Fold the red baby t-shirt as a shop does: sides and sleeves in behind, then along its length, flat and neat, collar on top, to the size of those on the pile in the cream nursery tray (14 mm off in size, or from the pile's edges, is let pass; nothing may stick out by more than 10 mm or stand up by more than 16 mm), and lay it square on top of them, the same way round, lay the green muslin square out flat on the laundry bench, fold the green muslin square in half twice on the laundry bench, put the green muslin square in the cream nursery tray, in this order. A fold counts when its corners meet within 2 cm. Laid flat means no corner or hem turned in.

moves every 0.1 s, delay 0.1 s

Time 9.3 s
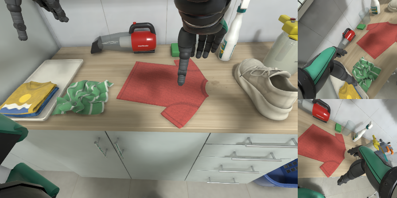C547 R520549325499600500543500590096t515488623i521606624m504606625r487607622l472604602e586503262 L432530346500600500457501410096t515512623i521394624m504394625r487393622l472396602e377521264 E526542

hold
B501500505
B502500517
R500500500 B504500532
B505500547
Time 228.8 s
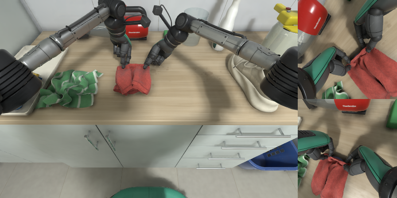C552 R495597371440562450488554583000t515538623i517554624m507545563r490543556l478542551e571547301 L472597371486589457485455412000t515459623i523447624m507455563r490457556l478459551e429549300 E500546

R503490499503500500500 L498490498505499500500e486497497
R502488499503500500500 L498489497506499500500
R502486498504500501500 L498486496506499500500
R502484497505500501500 L498484495507499500500
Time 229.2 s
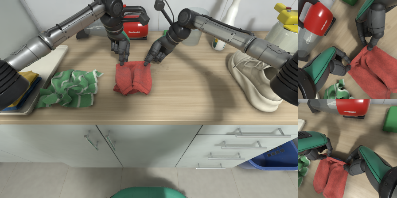C553 R496592371439564454488550586000t515538623i517554624m507545563r490543556l478542551e575546300 L471592371487592464486462408000t515459623i523447624m507455563r490457556l478459551e423549299 E500546

R503483496505500501500e515491496 L498483494507499500500
R502482495505500501500 L498482494506498500500
R502482494505500501500 L498482494506498500500
R501482494505500501500 L498482494506499500500
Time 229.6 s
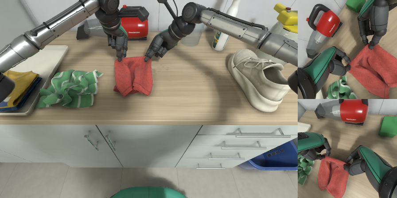C552 R497585369438567459487543589000t515538623i517554624m507545563r490543556l478542551e581543299 L471585369487596474489472405000t514459622i523447624m507455563r490457556l478459551e417548297 E500546

R501483495504500501500 L498484495505499501500
R501486496503500501500 L498486496503499501500
R501492498 L498492497502500500500
hold
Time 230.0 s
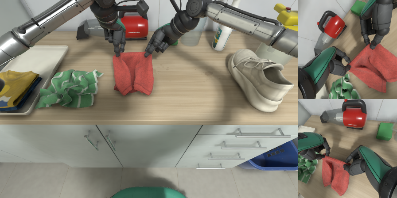C552 R497579367437569463487537592000t515538623i517554624m507545563r490543556l478542551e586541297 L470579367487597480490479403000t514458622i523447624m507455563r490457556l478459551e414547296 E500546

hold
hold
hold
hold
hold
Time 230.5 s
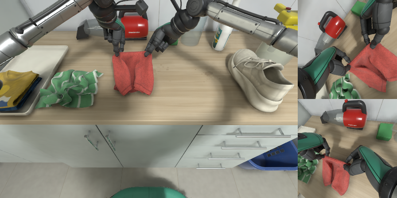C552 R497579367437569463487538592000t515538623i517554624m507545563r490543556l478542551e586541297 L470579367487597481490479403000t514458622i523447624m507455563r490457556l478459551e413547296 E500546

R501496498501500500500 L500496498501499500500
R501491496503500500500 L500492496502499501500
R501488495504500500500 L500488494503500501500
R501487493504500501500 L500487493504500501500
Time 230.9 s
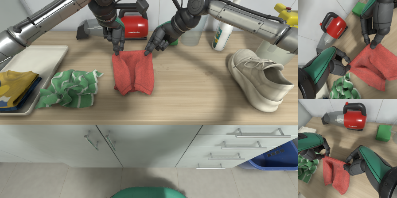C553 R497576366437570465487535593000t515538623i517554624m507545563r490543556l478542551e587540296 L470576366487598482491481402000t514458622i523447624m507455563r490457556l478459551e413546295 E500546

R501485493504499501500 L499486493505499501500
R501484493504500501500 L499485492505499501500
R500482492505500501500 L500483491505499501500
R501481491505500501500e510490495 L500482491505499501500
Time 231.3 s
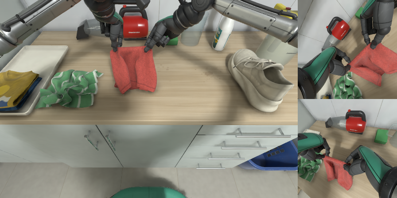C552 R497570363437571469486529595000t515538623i517554624m507545563r490543556l478542551e591538294 L470570363486598490492489401000t514458622i523447624m507455563r490457556l478459551e410545294 E500546

R501481490505500500500 L500481490505499501500
R501480490506500500500 L500481490505499501500
R500480490506500501500i503483493 L500481490505499502500
R500480490505499501500 L500481490506499502500e495490499
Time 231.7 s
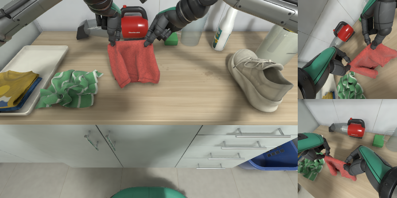C552 R497562360436573476486520597000t515539623i517554624m507545563r490543556l478542551e596534292 L470562359484599498494497400000t514458622i523447624m507455563r490457556l478459551e408543294 E500546

R501481490505499501500 L500481490506499501500
R501481490505500501500 L499482490505499501500
R501480491505500501500t501518493i502483492 L500481490505499502500
R500482491505500501500 L500483490504499502500
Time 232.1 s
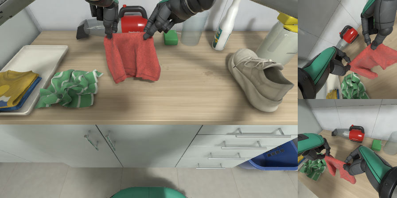C553 R497554355435574482486512598000t516538623i518554624m507545563r490543556l478542551e599532289 L470554355482598506495505400000t514458622i523447624m507455563r490457556l478459551e406539293 E500546

R500484491504500501500 L500484491504499501500
R501485492504500501500 L500485492504499501500i497516493
R500486493e504492496 L500487493503499501500
R500489494502499500500 L500490494503499501500
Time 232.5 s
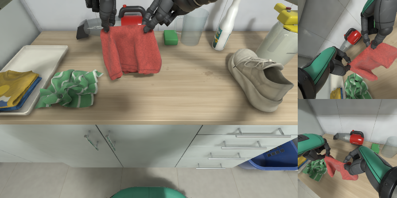C553 R497547352434574487486506599000t514541623i521553624m507545563r490543556l478542551e602530287 L470547352480597512497512401000t513457622i524448624m507455563r490457556l478459551e405536293 E500546

R500494496502499500500 L500494496t504486494
hold
Rt504516494 Li494512494
Lt505489496
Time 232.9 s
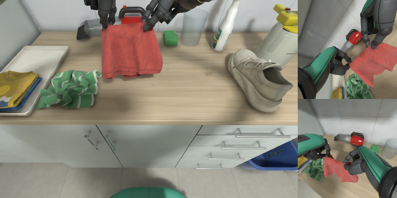C552 R497545351434574487485504599000t514541622i521553624m507545563r490543556l478542551e603529287 L470545350479597514497514401000t511453620i525451624m507455563r490457556l478459551e405536293 E500546

L499499500i495513493
R501499500 Lt509489496i500516492
Lt511488496
Ri498483492
